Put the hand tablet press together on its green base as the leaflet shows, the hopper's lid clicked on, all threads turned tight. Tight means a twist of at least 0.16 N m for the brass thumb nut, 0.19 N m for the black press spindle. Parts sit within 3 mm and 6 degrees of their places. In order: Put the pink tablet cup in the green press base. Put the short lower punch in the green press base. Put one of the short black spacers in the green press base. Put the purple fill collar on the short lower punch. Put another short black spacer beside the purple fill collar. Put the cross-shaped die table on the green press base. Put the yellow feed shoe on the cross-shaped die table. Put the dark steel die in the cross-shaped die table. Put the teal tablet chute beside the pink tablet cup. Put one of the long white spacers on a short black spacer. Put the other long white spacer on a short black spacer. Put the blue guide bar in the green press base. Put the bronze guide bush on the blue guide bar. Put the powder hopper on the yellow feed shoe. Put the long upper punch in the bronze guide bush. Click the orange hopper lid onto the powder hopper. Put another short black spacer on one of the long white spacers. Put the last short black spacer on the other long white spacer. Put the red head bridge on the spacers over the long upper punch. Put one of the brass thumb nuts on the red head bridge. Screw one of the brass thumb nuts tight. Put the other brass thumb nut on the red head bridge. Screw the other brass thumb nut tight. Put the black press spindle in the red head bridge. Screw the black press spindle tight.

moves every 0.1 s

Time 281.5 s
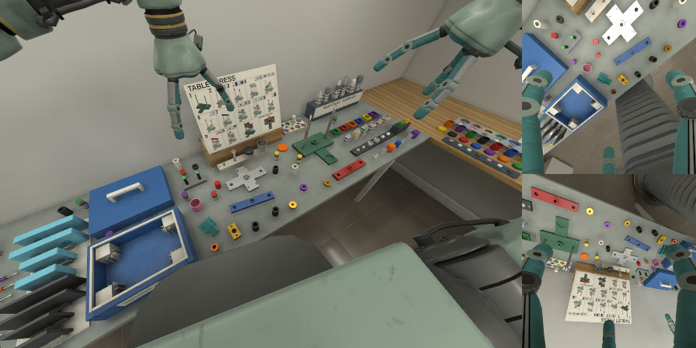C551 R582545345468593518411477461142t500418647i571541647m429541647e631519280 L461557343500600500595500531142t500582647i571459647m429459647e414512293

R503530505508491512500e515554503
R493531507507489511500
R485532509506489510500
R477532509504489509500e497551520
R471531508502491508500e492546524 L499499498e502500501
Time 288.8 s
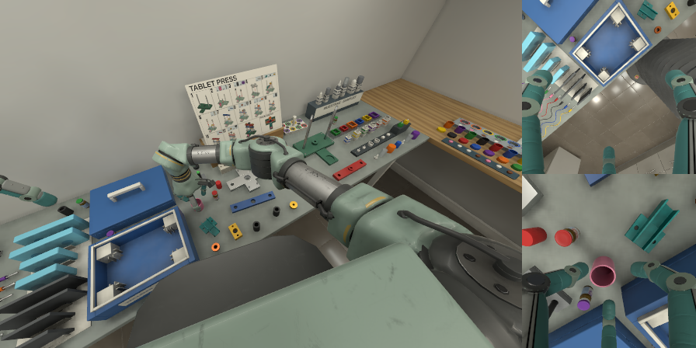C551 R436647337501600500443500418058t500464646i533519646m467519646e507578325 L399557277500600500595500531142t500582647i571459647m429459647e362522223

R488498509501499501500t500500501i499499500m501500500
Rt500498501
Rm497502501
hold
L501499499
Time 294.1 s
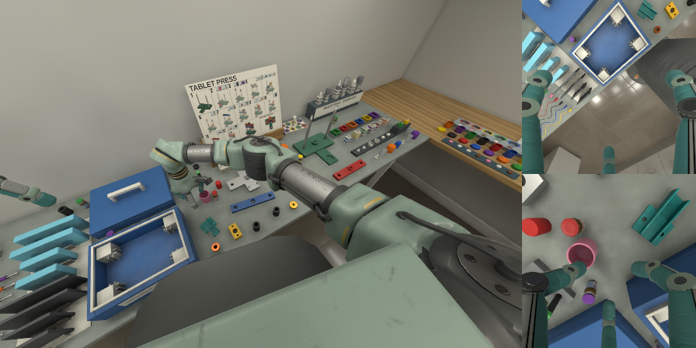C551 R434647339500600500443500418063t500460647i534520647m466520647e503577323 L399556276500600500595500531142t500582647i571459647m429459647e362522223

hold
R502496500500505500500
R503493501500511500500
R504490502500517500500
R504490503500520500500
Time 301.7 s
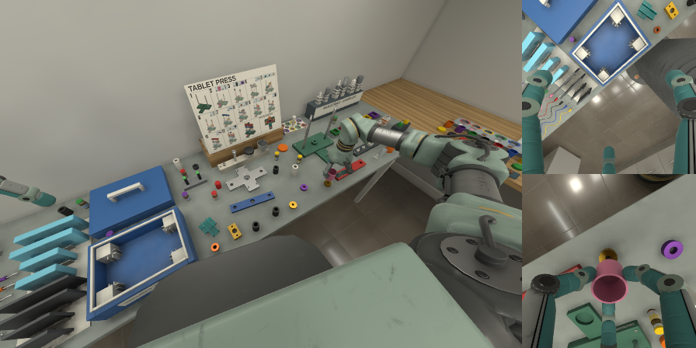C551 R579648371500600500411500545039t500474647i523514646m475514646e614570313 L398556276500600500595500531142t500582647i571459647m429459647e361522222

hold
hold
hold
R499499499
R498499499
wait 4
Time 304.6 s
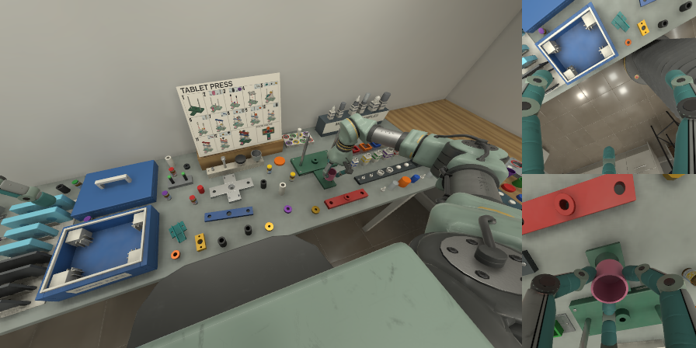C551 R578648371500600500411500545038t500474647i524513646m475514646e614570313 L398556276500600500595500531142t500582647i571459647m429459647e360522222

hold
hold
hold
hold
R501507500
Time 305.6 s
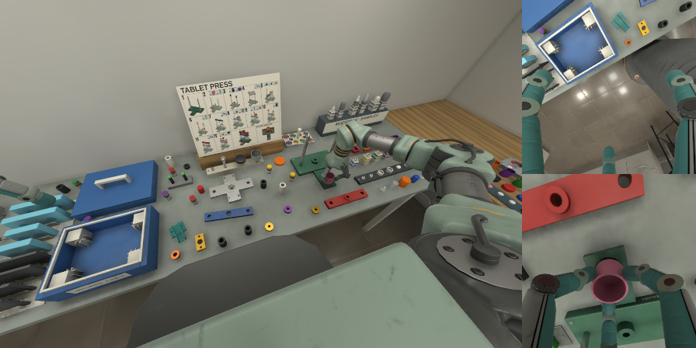C551 R579656372500600499411501545039t500474647i524514646m475514646e612574314 L398556276500600500595500531142t500582647i571459647m429459647e361522222

R500507499
R499507499
hold
hold
hold
Rm512493496
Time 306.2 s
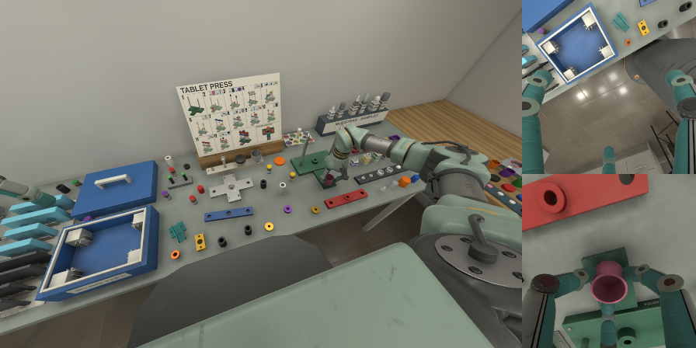C551 R579659372500600499411501545038t500474647i523513646m475513646e611576314 L398556276500600500595500531142t500582647i571459647m429459647e360522222

hold
Rt500507498i493496498m509495497
R500499499t500502499i498498499m503498499
Rt500499500i501500500m499500500
Rt500498500i502501500m498501500
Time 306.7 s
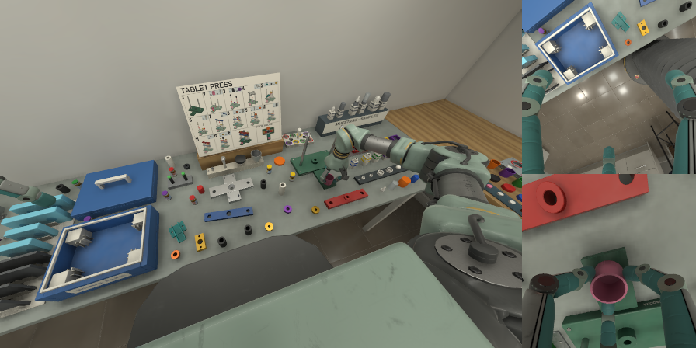C551 R579659372500600499411501545042t500472647i524514646m473514647e611576314 L398556276500600500595500531142t500582647i571459647m429459647e361522222

R500497499t500497500i502502500m497501500
R500489499t500496500i503502500m497502500
R500480499500499500500t500494500i504503500m496503500
R499469497500493500500i504502500m498502500
R498464496500486501500t500499500i501500501m501501500
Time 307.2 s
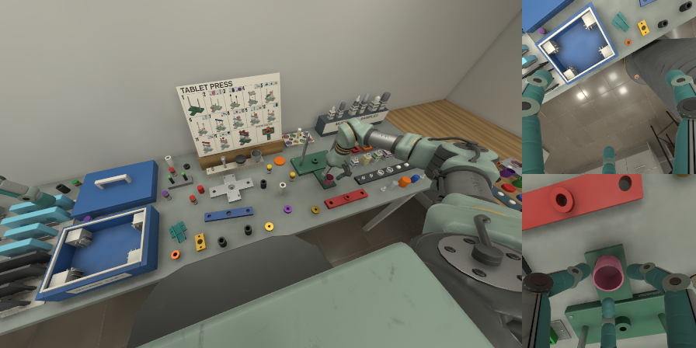C551 R579651371500600499409501540053t500465647i529517646m469517647e613573314 L398556276500600500595500531142t500582647i571459647m429459647e361522222

R497468494500483501500m502500500
R495476493500484500500t500505500i497498500m504498500
R494482493500486500500t500504499i496498499m504498499
R493484493501487500500t500507498i492495497m509495497
R493485492500487500500t500502500i499499500m502499500
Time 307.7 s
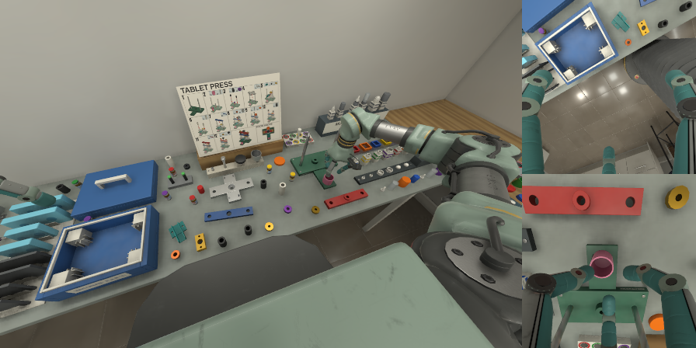C551 R576641369500600500401500517039t500472646i523513645m477513645e616567312 L398556276500600500595500531142t500582647i571459647m429459647e361522222

R493484491500487500500t500503499i497498499m503498499
R494484491500488500500t500501501i500500501m500500501
R493485490500488500500t500503501i497499501m503499501
R493485491501489500500t500503501m502499501
R493485491500491500500t500505500i497498500m503498500
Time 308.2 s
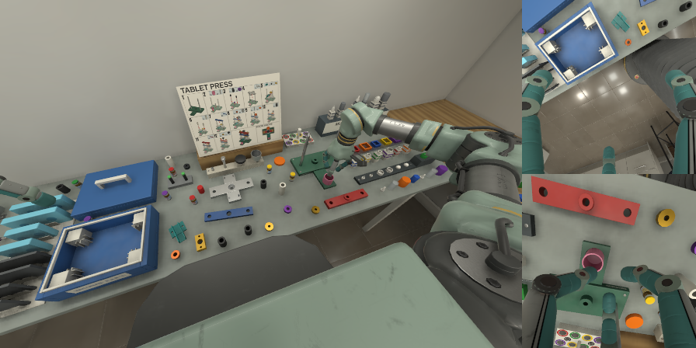C551 R573635365500600500400500497034t500475647i521513647m479513646e617564311 L398556276500600500595500531142t500582647i571459647m429459647e361522223

R496490494500495500500t500505500i496498500m504498500
Rt500503499i496497499m504498499
Rt500502500i498499500m502499500
Rt500503499i497498499m502498499
Rt500506498i494497497m506496497
Rt500499501i500500501m500500501
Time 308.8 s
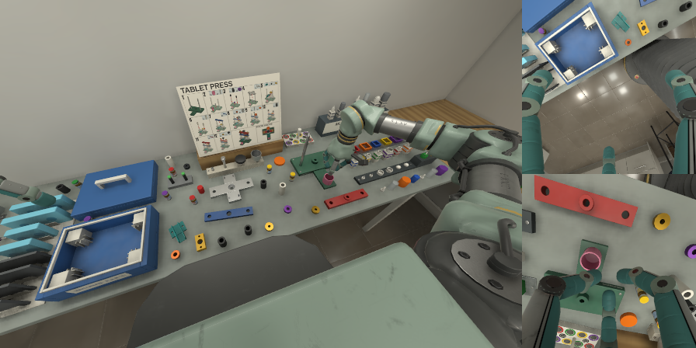C551 R572633364500600500400500494021t500482646i516509645m484509645e618563311 L398556276500600500595500531142t500582647i571459647m429459647e361522223

Ri502501501 B500500506
Rt500497501 B500500516
R499498499 B500500529
B500499540
B501499550
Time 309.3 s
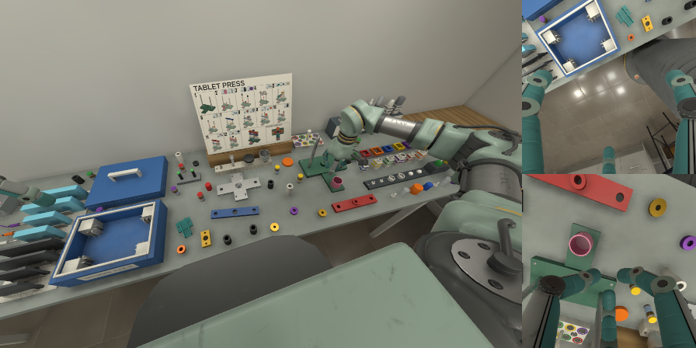C551 R572633364500600500400500494025t500480646i518510646m482510647e618563311 L398556276500600500595500531142t500582647i571459647m429459647e360522222

B501499558
B500500566
B500500572
B501500577
B501499579
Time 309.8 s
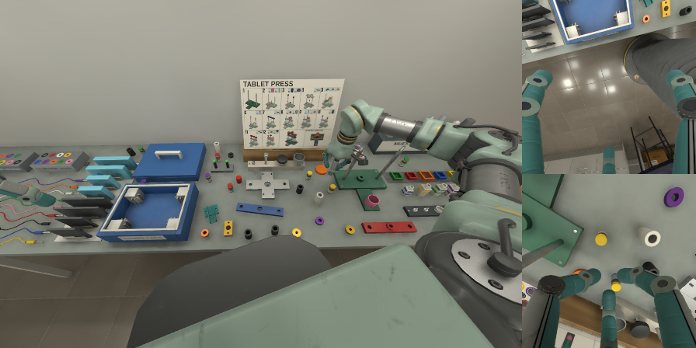C551 R572633364500600500400500494025t500480646i518510646m482510647e618563311 L398556276500600500595500531142t500582647i571459647m429459647e360522222

B500499579
B500499578
B501499575
B501499570
B500500563
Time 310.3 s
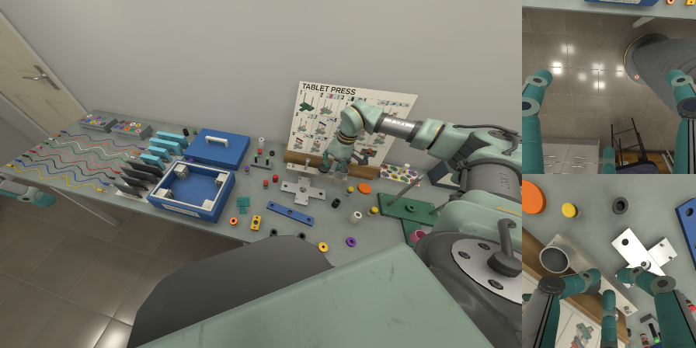C551 R572633364500600500400500494025t500480646i518510646m482510647e618563311 L398556276500600500595500531142t500582647i571459647m429459647e361522223

B500500555
B500500545
B500500535
B500500523
B501499511
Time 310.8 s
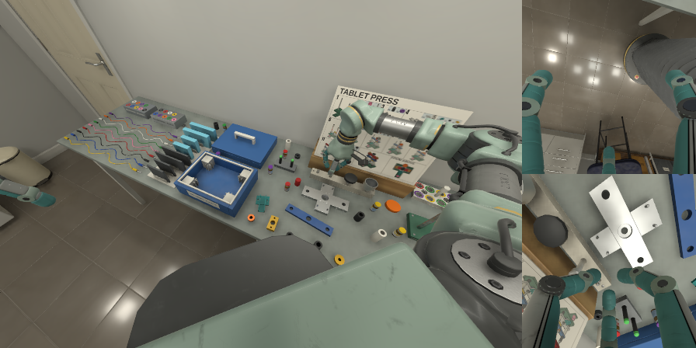C551 R572633364501600500400501494025t500480646i518510646m482510647e618563311 L398556276500600500595500531142t500582647i571459647m429459647e361522223

R501499499
hold
hold
hold
hold
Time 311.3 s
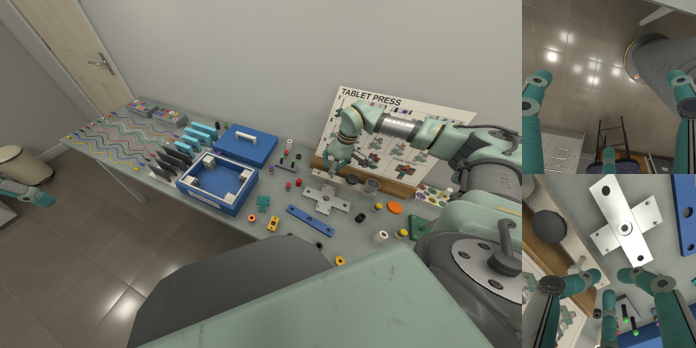C551 R572633364500600500400500494025t500480646i518510646m482510647e618563311 L398556276500600500595500531142t500582647i571459647m429459647e360522222

hold
hold
hold
R499501506
R497504514
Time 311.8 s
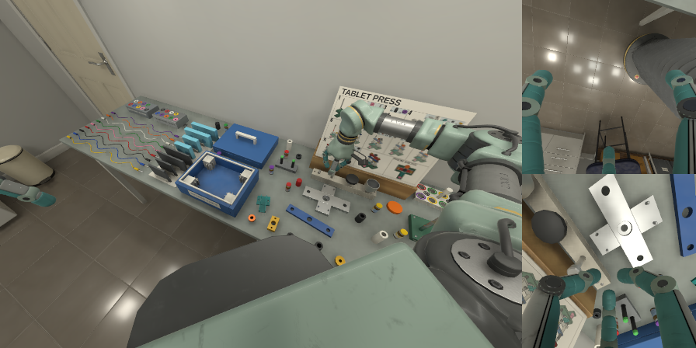C551 R572633365500600500400500494025t500480646i518510646m482510647e617563312 L398556276500600500595500531142t500582647i571459647m429459647e361522223

R495509526500499500500
R494513534500498500500t500502500i498499500m502499500
R495517537500498500500t500503499i496498499m505497498
R496519535501498500500t500502500i498499500m502499499
R499517526t500502499i497498499m504498498
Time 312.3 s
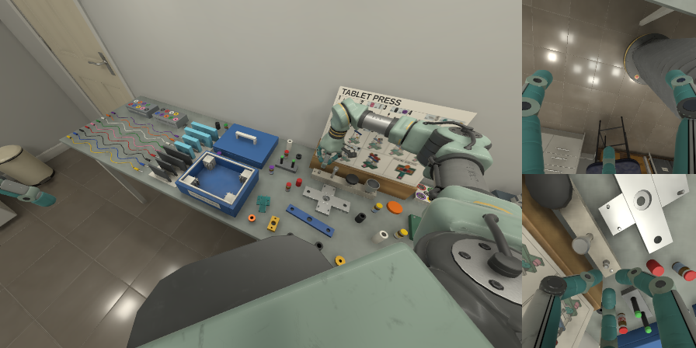C551 R570640380500600499400500492019t500482646i515509646m485508646e607568321 L398556276500600500595500531142t500582647i571459647m429459647e361522222

R501514516501499500500t500499501i501501501m499501501
R502507507t500499501i501500501
Rm498501501
hold
hold
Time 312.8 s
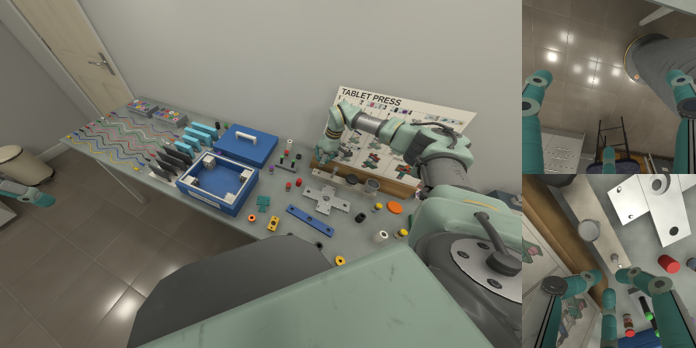C551 R570644384500600500400500491021t500481647i516509647m484509647e603570323 L398556276500600500595500531142t500582647i571459647m429459647e361522222

R500499499
hold
R500499495
R500498491500501500500
R500498488500502500500
R499498489
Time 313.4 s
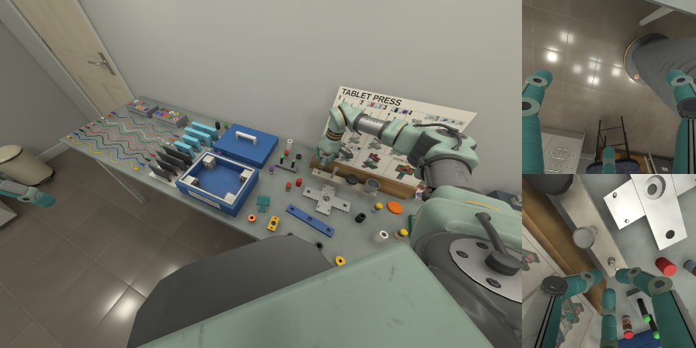C551 R570644382500600500400500493021t500481647i516509647m484509647e605570322 L398556276500600500595500531142t500582647i571459647m429459647e361522222

R499499492
R500499496
hold
hold
R500506499
R500513498
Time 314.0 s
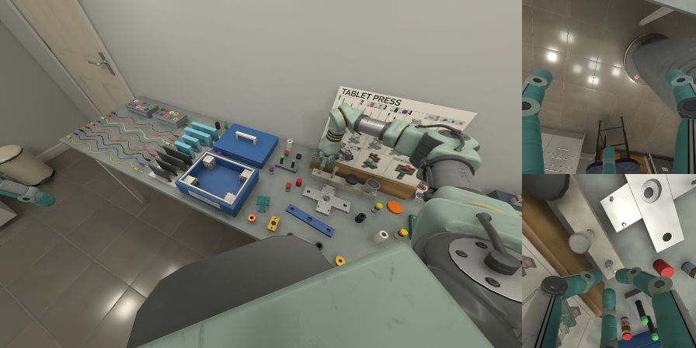C551 R570645381500600500400500493021t500481647i516509647m484509647e605570321 L398556276500600500595500531142t500582647i571459647m429459647e361522222

R500522498
R500525498t500505500i496498500m503498500
R500524499t500506500i495498500m504498500
R499518499t500506500i495497500m504498500
R500509499t500506500i495497500m504497500
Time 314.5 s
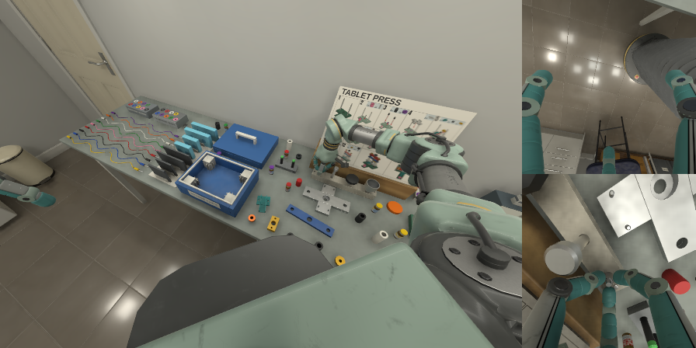C551 R570656380500600500400500493012t500487647i512507647m487507647e603576321 L398556276500600500595500531142t500582647i571459647m429459647e361522222

Rt500506500i495497500m504497500
Rt500502499i498499499m501499499
Rt500506496i492496495m507496496
Rt500511493i486492490m513492491
Rt500513492i483490488m517491489
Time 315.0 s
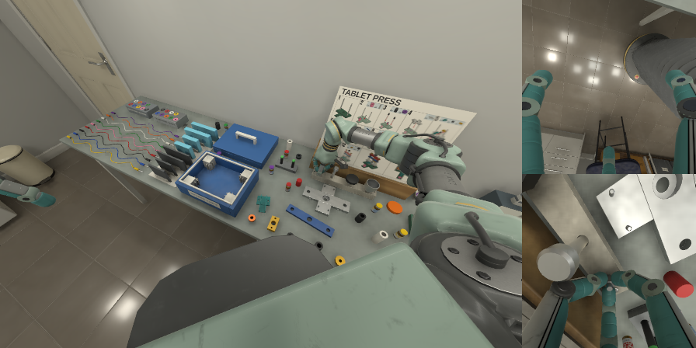C551 R570657380500600500400500493007t500490646i510506647m489506646e603576321 L398556276500600500595500531142t500582647i571459647m429459647e361522222

Ri484490489
R500497499
R500490499t500512494i484491490
R500482499
R500471499
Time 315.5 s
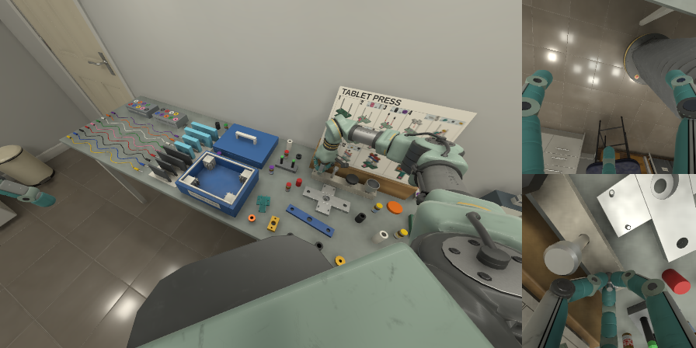C551 R570654380500600500400500493006t500490646i509505646m489506646e603575321 L398556276500600500595500531142t500582647i571459647m429459647e361522222

R499463498
R497461493500499500500
R494463487500498500500
R489464476500497500500
R484464468500496500500
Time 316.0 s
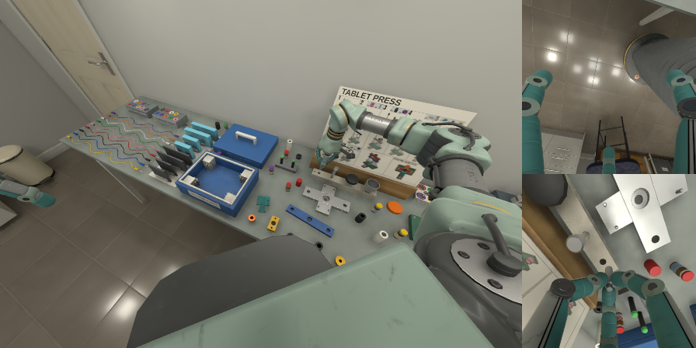C551 R568638376500600500400500491006t500490646i509505646m489506646e609567319 L398556276500600500595500531142t500582647i571459647m429459647e361522222

R481467464500496500500
R483472466500496500500
R486479473
R490485481
R495491490
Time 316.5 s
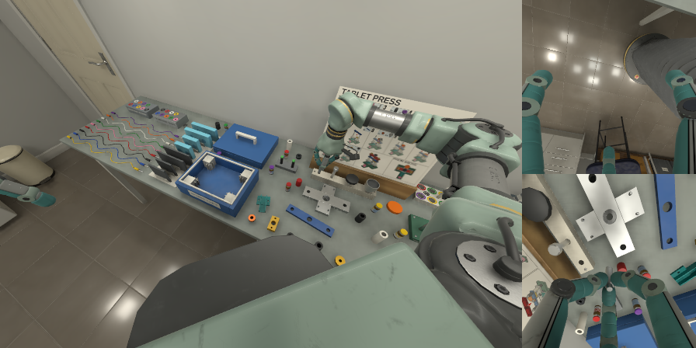C551 R560626363500600501401500486006t500490646i509505646m489506646e614562316 L398556276500600500595500531142t500582647i571459647m429459647e361522223

hold
R500498498
hold
hold
B500499497
B498497486
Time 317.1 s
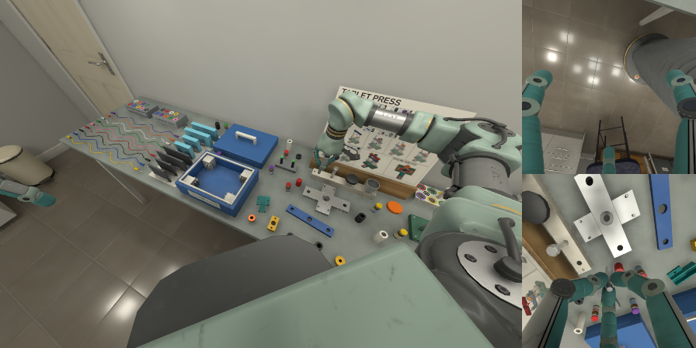C551 R560625362500600500401500486006t500490646i509505646m489506646e614562316 L398556276500600500595500531142t500582647i571459647m429459647e361522223

B496494472
B494491457
B493489445
B491487435
B490485429
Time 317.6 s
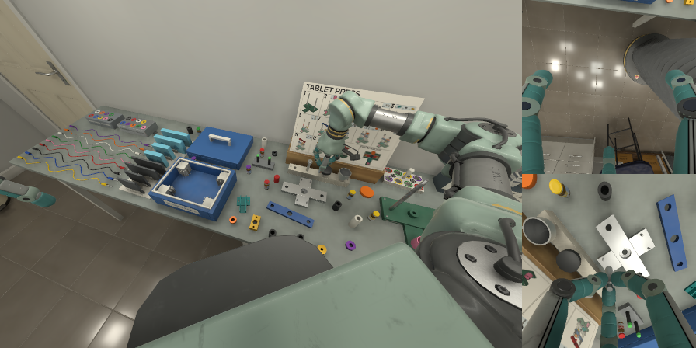C551 R560625361500600500401500486006t500490646i509505646m489506646e614562315 L399556276500600500595500531142t500582647i571459647m429459647e361522222

B490484426
R500499499500499500500 B490485427
Rm517493490 B491486431
B492488438
B493489448
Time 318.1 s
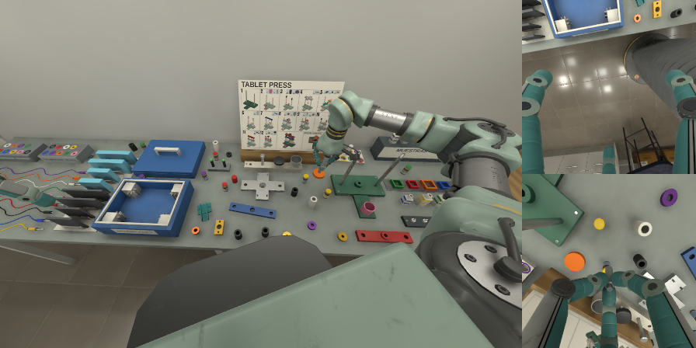C551 R560625362500600500401500485006t500490646i510506646m489506646e613562316 L398556276500600500595500531142t500582647i571459647m429459647e360522222

B494492460
B496495474
hold
hold
hold
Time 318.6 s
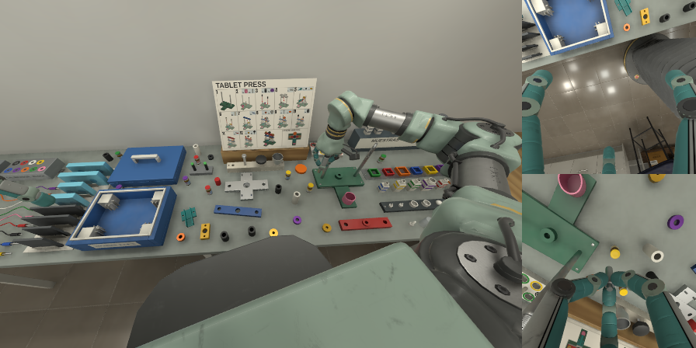C551 R559625362500600500401500485006t500490646i510506646m489506646e613562316 L398556276500600500595500531142t500582647i571459647m429459647e360522223

hold
hold
hold
R510500495
R519503492500499500500
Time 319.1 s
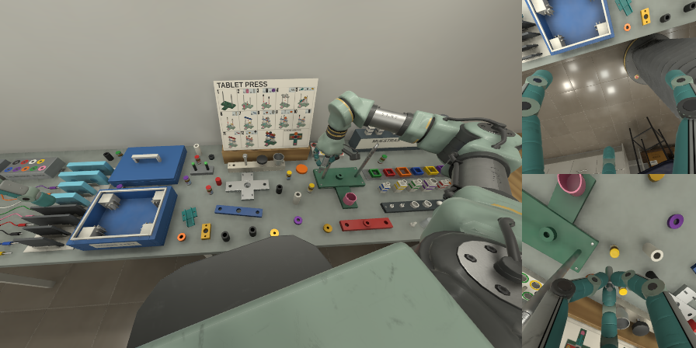C551 R561625361500600500401500485006t500490646i510506646m489506646e614562315 L398556276500600500595500531142t500582647i571459647m429459647e361522222

R532507488
R543511488500498500500
R554515492500497500500
R559519499500497500500
R553522511500497500500
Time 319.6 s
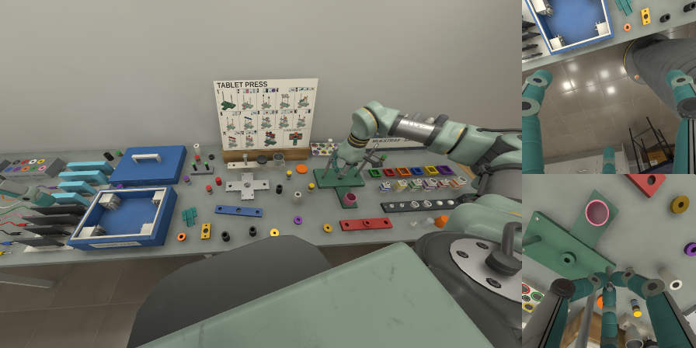C551 R581632358500600500402500482006t500490646i510506646m489506646e624560304 L398556276500600500595500531142t500582647i571459647m429459647e361522223

R543522522500497500500
R528521533
R517518539501498500500
R507513535
R503508525
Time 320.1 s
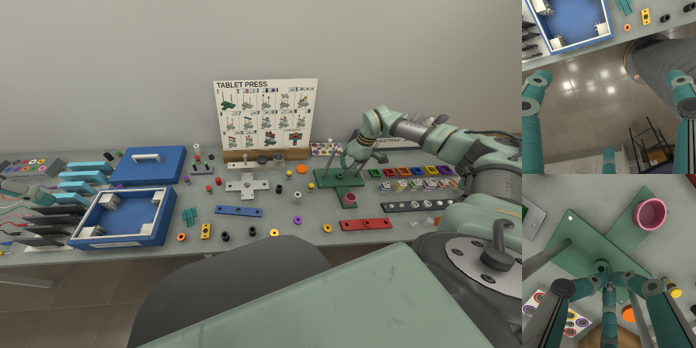C551 R595642373499600500402499478006t500490646i510506646m489506646e620565309 L398556277500600500595500531142t500582647i571459647m429459647e360522222

R500502513
hold
hold
hold
hold
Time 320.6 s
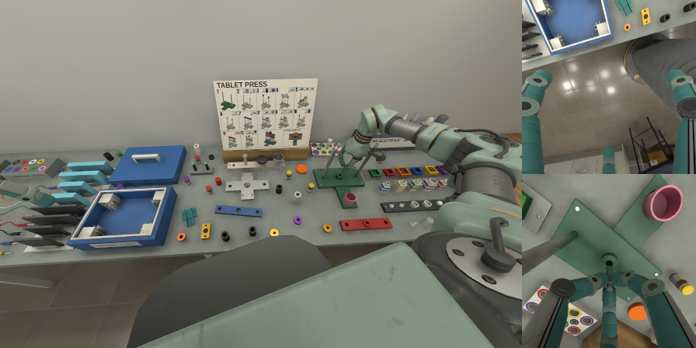C551 R595643376500600500402500478006t500490646i510506646m489506646e617566311 L398556276500600500595500531142t500582647i571459647m429459647e360522223

R499504500
R499509500500500501500
R500511499
R500508499500500501500
R500505499
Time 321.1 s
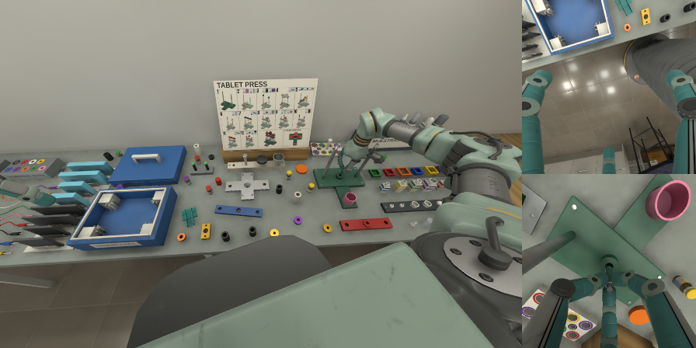C551 R595647376499600500402499478006t500490646i510506646m489506646e616568311 L398556276500600500595500531142t500582647i571459647m429459647e361522222

hold
hold
hold
R499501499500500501500
R499504499
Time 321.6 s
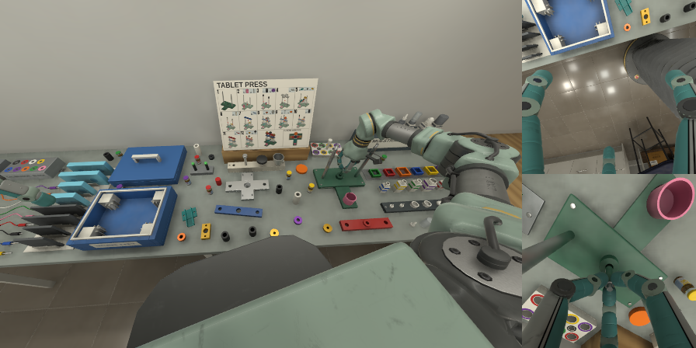C551 R595648377498600500403498478006t500490646i510506646m489506646e616568312 L398556276500600500595500531142t500582647i571459647m429459647e361522222

R499506499
R500507498
R500508498501500500500
R500509498
R499505499
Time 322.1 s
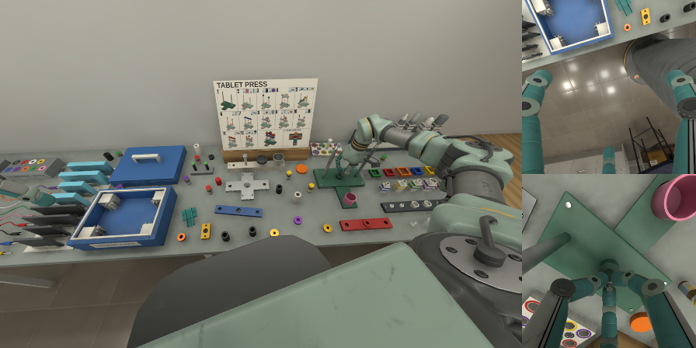C551 R595652377498600501403498478006t500490646i510506646m489506646e615570312 L398556276500600500595500531142t500582647i571459647m429459647e360522222

R499502499
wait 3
Rt500506497i491495495m509496495
Rt500501500i499500500m501500500
R500498499t500498500i501501500m499501500
R500496499t500500499
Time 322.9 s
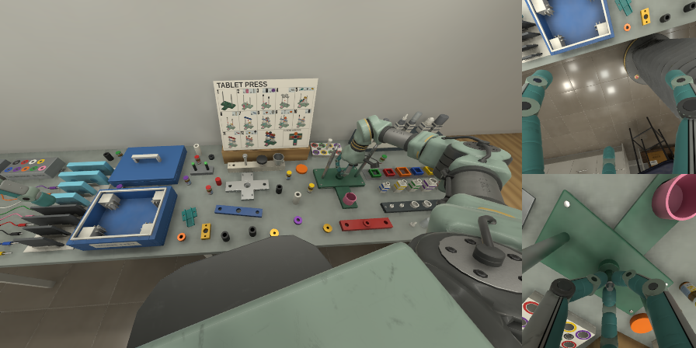C551 R594653377498600501403498478009t500489647i511507647m488507647e615571312 L398556276500600500595500531142t500582647i571459647m429459647e360522222

R500489499t500499499i501500499m499500499
R500480497t500501500i499499500m501500500
R499474487t500490501i507504500m493504500
R496471475t500494500i504502500m496502500
R490472459t500491500i507504500m493503500
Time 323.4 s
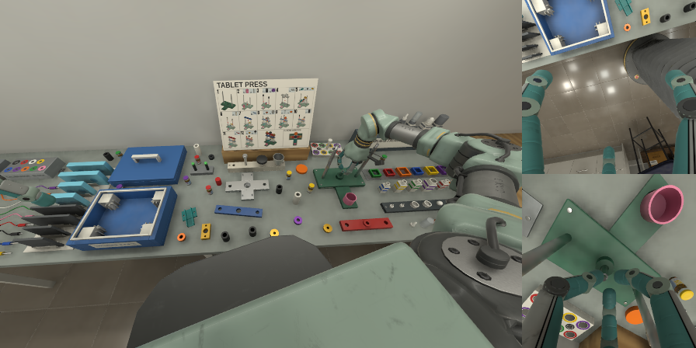C551 R594645373498600501403498478020t500482647i515509647m484510646e620566308 L398556276500600500595500531142t500582647i571459647m429459647e361522222

R482473447500501500500t500497500i503502500m498501500
R473477439t500495500i505503500m496502500
R464481439499501500500t500496500
R455485441i503502500m497502500
R449488445499501500500t500497500i503502500m497502500
